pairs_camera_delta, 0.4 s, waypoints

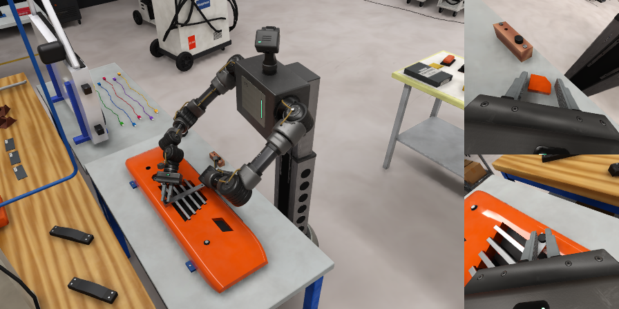R -297 200 1739, -13 96 -24, -98 -9 18, 16. L -34 93 2000, 28 -9 95, 95 16 -27, 56. Base. Camera 1344, -4 -77 -63

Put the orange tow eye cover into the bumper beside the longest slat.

R: position x=+0 y=-1 z=-1 grip=+16 | L: position x=+0 y=+0 z=+0 rotation rx=+0.0 ry=-0.1 rz=+0.0 grip=-40 | base forward=+0 left=+0 turn_left=+0.0
